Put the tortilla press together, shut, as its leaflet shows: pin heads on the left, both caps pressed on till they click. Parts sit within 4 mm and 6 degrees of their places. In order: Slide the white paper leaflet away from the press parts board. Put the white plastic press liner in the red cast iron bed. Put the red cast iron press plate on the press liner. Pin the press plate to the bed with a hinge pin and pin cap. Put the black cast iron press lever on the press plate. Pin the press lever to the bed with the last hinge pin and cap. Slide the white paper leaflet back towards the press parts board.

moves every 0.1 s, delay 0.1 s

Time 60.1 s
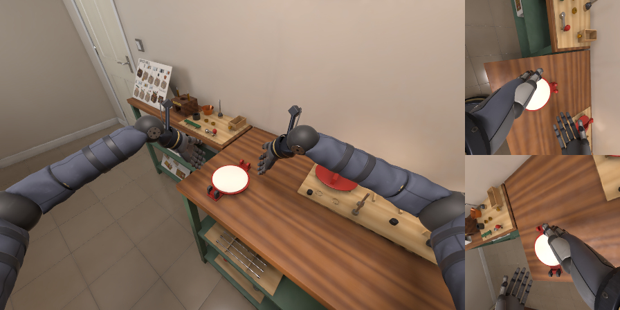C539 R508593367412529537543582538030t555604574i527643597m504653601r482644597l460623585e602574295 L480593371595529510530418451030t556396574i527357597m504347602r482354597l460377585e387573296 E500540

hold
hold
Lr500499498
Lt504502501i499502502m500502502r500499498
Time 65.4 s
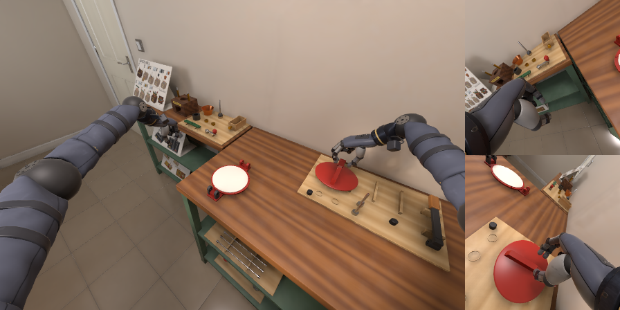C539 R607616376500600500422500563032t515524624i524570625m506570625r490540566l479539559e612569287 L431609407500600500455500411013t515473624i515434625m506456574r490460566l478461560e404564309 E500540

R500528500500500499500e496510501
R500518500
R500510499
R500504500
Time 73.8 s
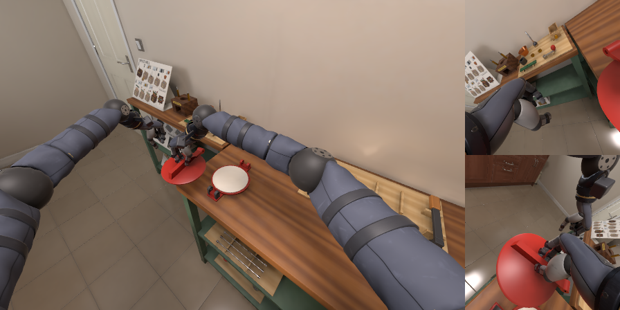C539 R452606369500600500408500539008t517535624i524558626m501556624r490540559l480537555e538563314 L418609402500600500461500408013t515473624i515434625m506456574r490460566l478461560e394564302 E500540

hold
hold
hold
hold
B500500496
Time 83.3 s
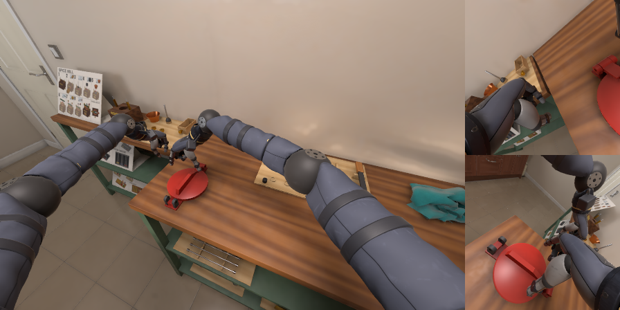C539 R452612370496600497404497527071t515488623i516605624m506544576r490540566l479539559e535563314 L418621402500600500461500408013t515473624i515434625m506456574r490460566l478461560e395570302 E500540

hold
hold
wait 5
R516499500504506496500t500505502i499492502e522490506 L515497497499498495500
R532499500508513491500t500514502i499482502 L531494495498495489500
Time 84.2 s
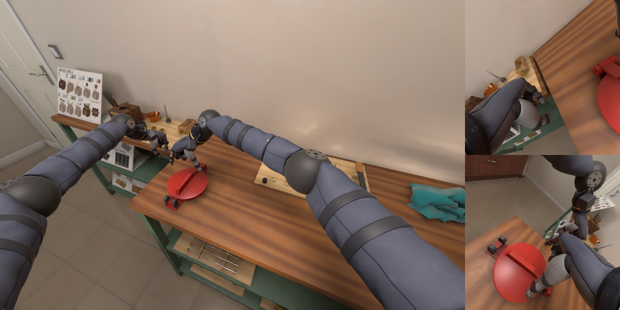C539 R455612370499600500405499530070t515488623i515604624m506543574r490540566l479539559e540562314 L421621401504600499462501408013t515473624i515434625m506456574r490460566l478461560e395570302 E500540

R545499499511517489500 L543492493497493486500
R551499498513519487500t500511500i500488500 L550491491497492484500
R554499499513521486500t500509499i500490499 L552491491497492482500
R553500499513522485500t500509500i500489500 L552492491497492481500e502507499
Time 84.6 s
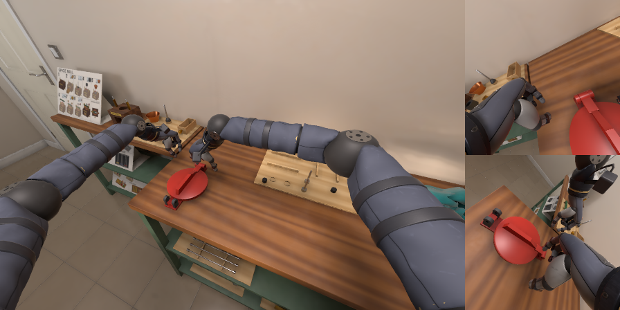C539 R473611370517597514415508553047t515503625i515587626m506543574r490540566l479539559e554553316 L439617398524597497472504404013t515473624i515434625m506456574r490460566l478461560e394572301 E500540

R553500500513522484500t500511500i500488500 L553492491497492481500e504507501
R554500501514522484500t500511500i500495500 L554493491496492481500e506509501
R555500501514522485500t500510500i500495500 L554493490496492481500
R555500501513522485500t500498500i500498500 L553492490497492482500
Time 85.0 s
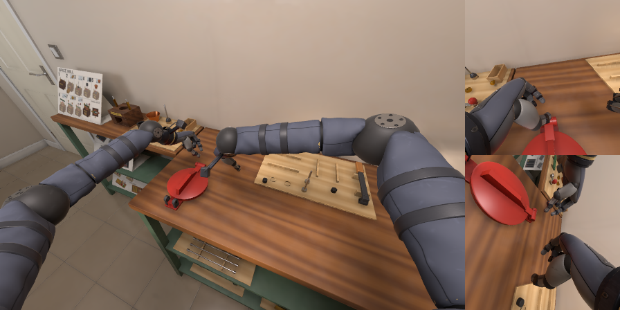C539 R502611370548585523444510582028t515517625i515575625m506543574r490540566l479539559e566543314 L467613393554584496487504401013t515473624i515434625m506456574r490460566l478461560e397577302 E500540

R552500501513522485500t501506499i502487498m500500499r500500499l500501499e501494499 L551493491497492482500
R549501502512520486500t500502500i500498500m500501500r499500500l500501500e498496500 L547493492497492483500
R541501501510517487500t500505500e498499500 L540495493497494486500
R532500501508513490500t500507499i500496499e497503501 L531496494498495489500
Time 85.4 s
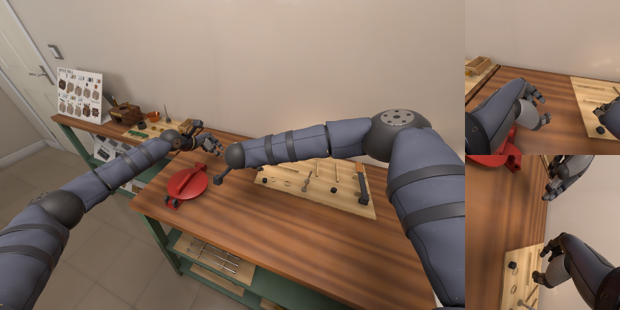C539 R524611371570569520471502596023t515520624i515571625m506544574r490540566l478539559e567541314 L489610390573568500498501400013t515473624i515434625m506456574r490460566l478461560e402582303 E500540

R517500501504508494500t500502500i500502500e497503501 L517498496499497494500
Rr501500500e496501501
L500500500
hold
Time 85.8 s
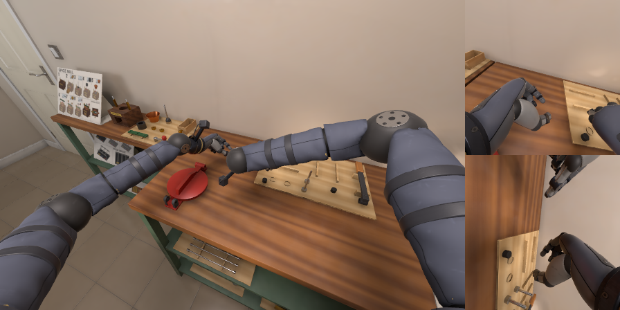C539 R529611371575564517478500598021t515522624i516572625m506544574r490540566l478540559e566542314 L493609389577564501501500400013t515473624i515434625m506456574r490460566l478461560e404584303 E500540

hold
hold
L500501500
L500501501
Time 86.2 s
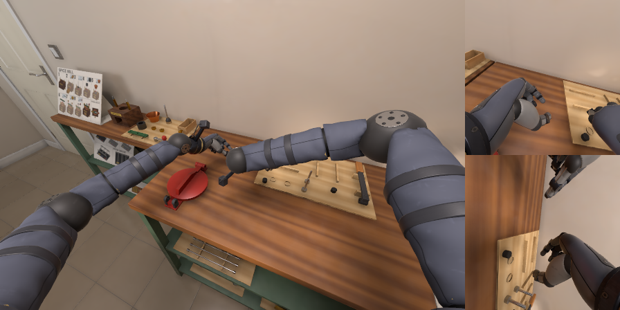C539 R529611371575564517478500598021t515522624i516572625m506544574r490540566l479540559e566542314 L493609389576564501501500400013t515473624i515434625m506456574r490460566l478461560e404584303 E500540

L500501501
hold
hold
R500515499
R500530499e498525503
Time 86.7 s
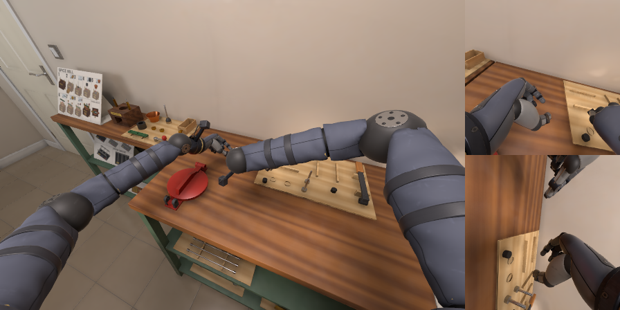C539 R529611371575564517478500598021t515522624i516572625m506544574r490540566l479540559e566544314 L493610389576564501501500400013t515473624i515434625m506456574r490460566l478461560e404584303 E500540

R500537499e500532502
R501536500e501534500 Le500502500
R500530500e502532499
R500522500
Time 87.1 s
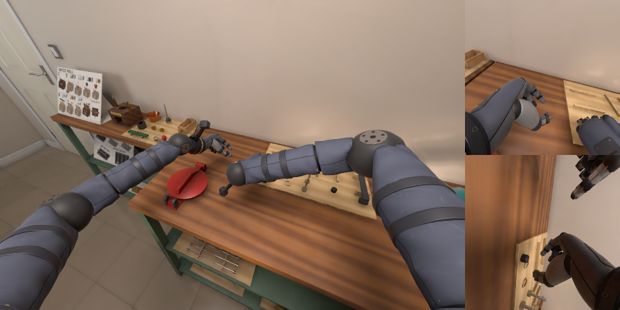C539 R529625370575564517478500598021t515522624i516572625m506544574r490540566l479540559e565554315 L493609389576564501501500400013t515473624i515434625m506456574r490460566l478461560e404584303 E500540

R500515499
R500508499
R500504500
hold
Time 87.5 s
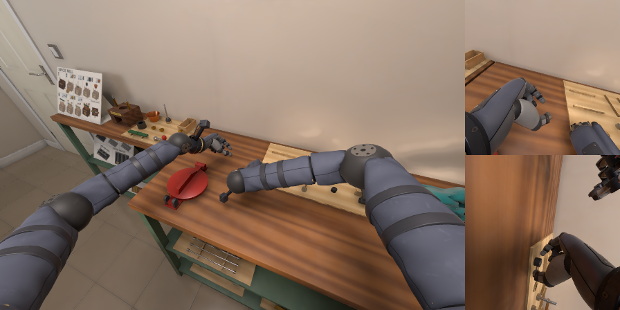C539 R529632370575564517478500598021t515522624i516572625m506544574r490540566l479540559e565561314 L493609389577564501501500400013t515473624i515434625m506456574r490460566l478461560e404584303 E500540

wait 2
Rt500505500i500496500
hold
Rt500505500
Rt500504500i500496500
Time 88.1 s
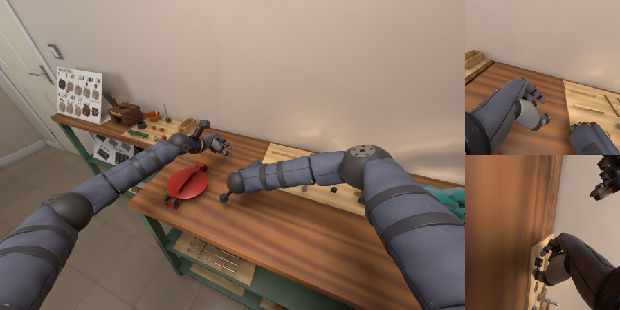C539 R529632370575564517478500598016t515526624i516570625m506544574r490540566l479540559e565561314 L493609389576564501501500400013t515473624i515434625m506456574r490460566l478461560e404584303 E500540

Rt500504500i500496500
Rt500504500
Rt500504500i500496500
Rt500504500i500496500
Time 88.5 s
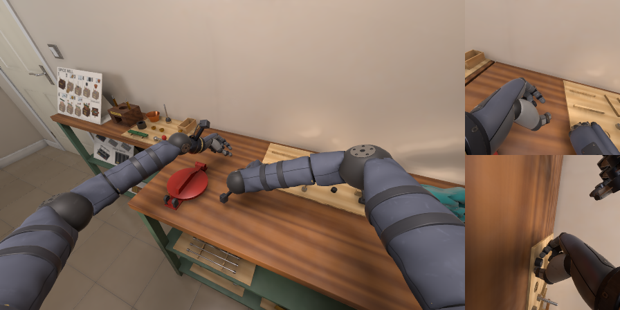C539 R529632370575564517478500598010t515530624i516566625m506544574r490540566l479540559e565561314 L493609389576564501501500400013t515473624i515434625m506456574r490460566l478461560e404584303 E500540

Rt500504500i500496500
Rt499501500i499499500
Rt500505498i500496498m500500499r500500499
Rt501508497i501492497m500500497r500500497l500500497
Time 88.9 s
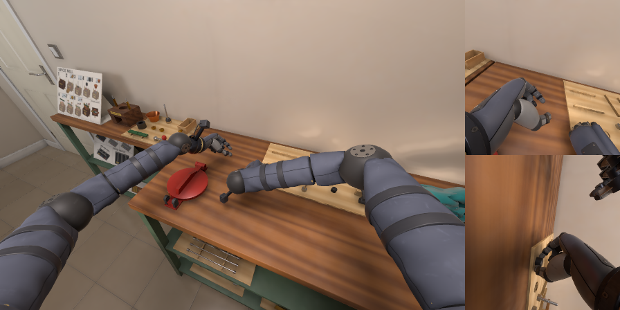C539 R529632370575564517478500598007t515532625i516564626m506544574r490540566l479540559e565561314 L493609389576564501501500400013t515473624i515434625m506456574r490460566l478461560e404584303 E500540

R500498500l501500497
R501494500t501508498i501492498m500500497r500500497
R501489499m500500497r500500497l501501498
R500484499m500500497l500500498
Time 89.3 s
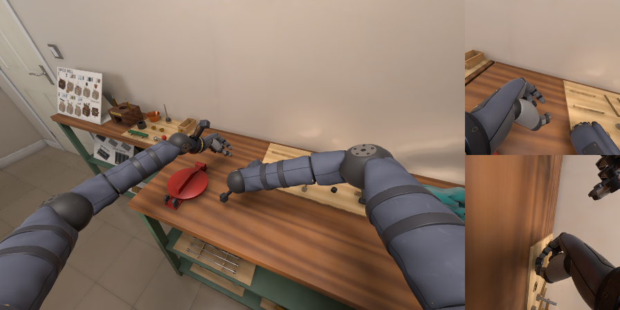C539 R529631370575564517478500598005t515533624i516563625m506544571r491540563l479540556e566560314 L493609389576564501501500400013t515473624i515434625m506456574r490460566l478461560e404584303 E500540

R501476499500500501500t501509498i501492498m500500497r499500497l500500498
R503465498500501504500t501507498i501494499m500500497r499500497l500500498
R510459492499503511500t500504499i500496499m500500497l500501498e530474493 L509500495e501500500
R520458485497505521500r500501499e550474485 L524500485e506502501
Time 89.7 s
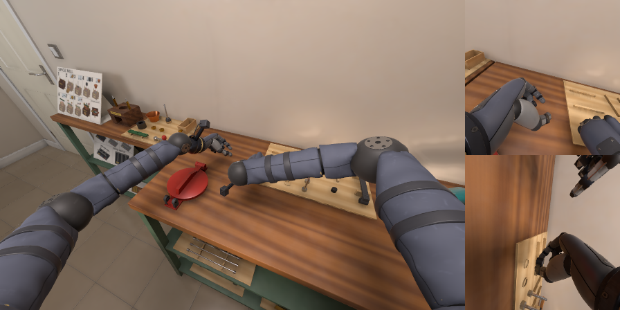C539 R530618369572568516479499598005t515534624i516563625m506544567r490540559l479540554e574551313 L494609389577564501501500400013t515473624i515434625m506456574r490460566l478461560e405584303 E500540

R527459481496507528500t500505499i500494499r500502500e563480475 L539500476
R530461479496508531500t500507498i501493498r500502499e565487467 L549500471
R530464479496508531500t500508498i501492498m500500499l500500499e562493461 L554500468
R530466479497508531500t501509497i502491497m500501498r500501498l500501499e558497455 L554500467
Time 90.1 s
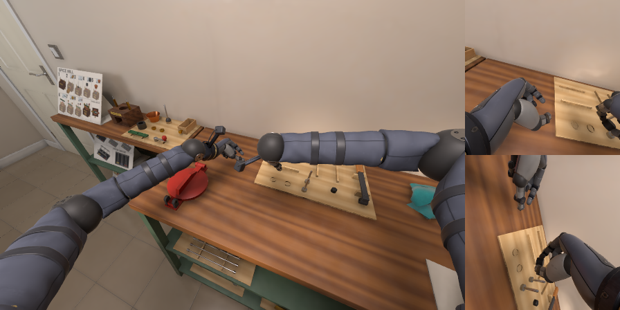C539 R540602361539592507490497599005t515533624i515562625m506544566r490542558l479541553e601545299 L511610378576565501501500400013t515473624i515434625m506456574r490460566l478461560e412589304 E500540

R530474478498509530500t501511497l500501499 L552501467
R531487476499510530500i501490497l500501499 L551500468
R533502475501512530500i501490497m500500499r500501499 L546500472
R535517473503514528500 L538501477e529507500
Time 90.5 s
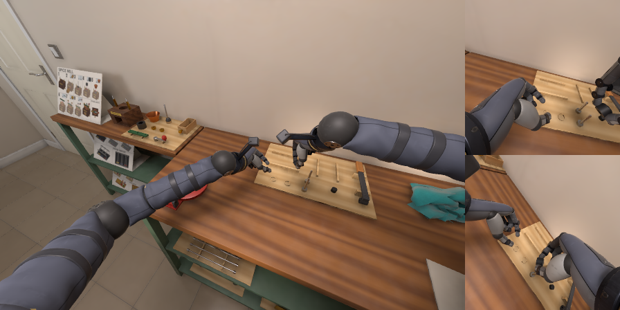C539 R552593350494600504506497600005t515534624i515562625m506545564r490542557l478542551e623550274 L534610363577564501501500400013t515473624i515434625m506456574r490460566l478461560e428596304 E500540

R534527473504515527500t501509498i501492498 L525500485e519503500
R531530473504515526500t501505499i501495499 L510500493499500499500e508501500
R527527475504514522500t501504499i501496499m500500501r500499501l501499501
R522522480503512518500m500499502r500499502 L498500500500500500500
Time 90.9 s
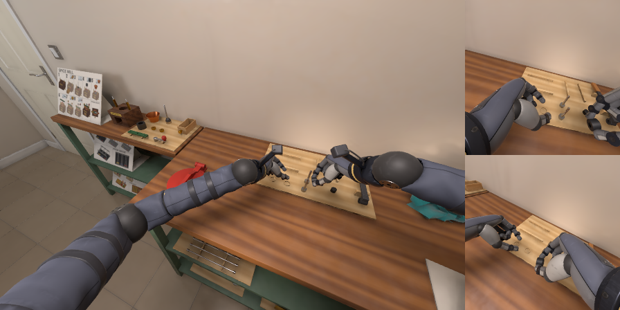C539 R565604339458589516530497595006t515533624i515563625m506545563r490543556l478542551e633555245 L543610358577564501501499400013t515473624i515434625m506456574r490460566l478461560e432597304 E500540

R514516487502507512500m500499503l501499502
R506507495501503505500i500496499
Rr500500501
Rm500500501
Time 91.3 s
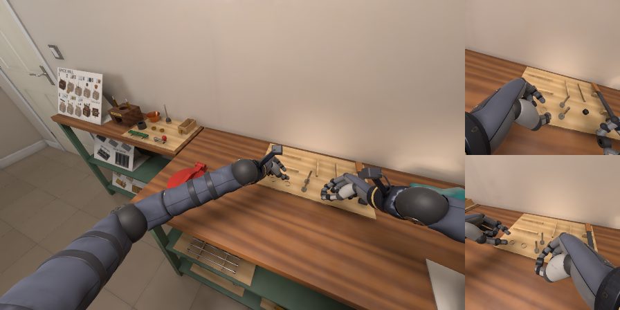C539 R569609334447581523539500592005t515533624i516563625m506544566r490542558l479541553e633555238 L543610358577564501501500400013t515473624i515434625m506456574r490460566l478461560e432597304 E500540

R499500500
hold
hold
L514513501
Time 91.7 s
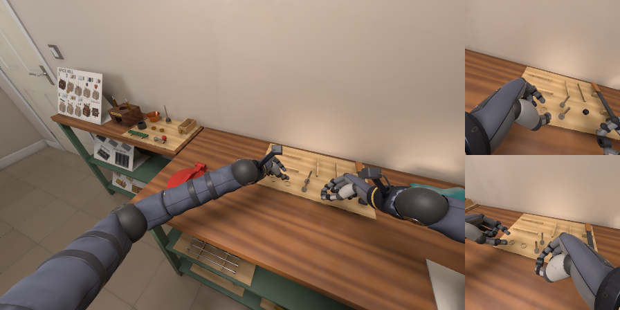C539 R569609334447582523539500592005t515533624i515563625m506544566r490542559l479541553e634555238 L543610358577564501501500400013t515473624i515434625m506456574r490460566l478461560e432597304 E500540

L528525502
L537531501
L538531500e536503496
L533528499e529493502
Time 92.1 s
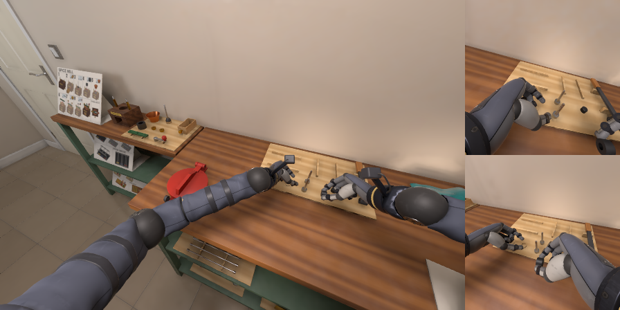C539 R569610334447582523539500592005t515533624i515563625m506544566r490542559l479541553e633555238 L557623358577564500501499400013t515473624i515434625m506456574r490460566l478461560e446600302 E500540

L525520500e523488504
L516513501e516491503
L509507501e509494502
L504504500e504497501
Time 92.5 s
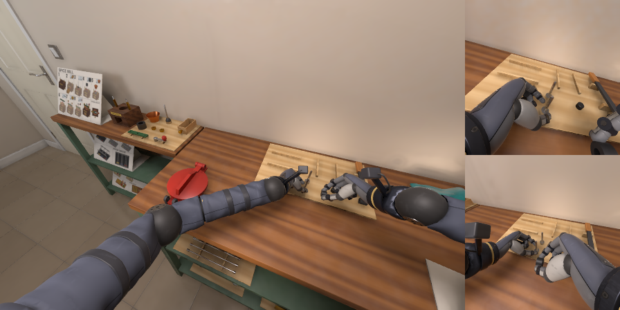C539 R569609334447582523539500592005t515533624i515563625m506544566r490542559l479541553e634555238 L565629359577564501501499400013t515473624i515434625m506456574r490460566l478461560e454596303 E500540

hold
hold
hold
Rt500504499m500500501r500499501l500500501 L500500499501500500500t500496500i500504500
Rt500503499 Le499496502
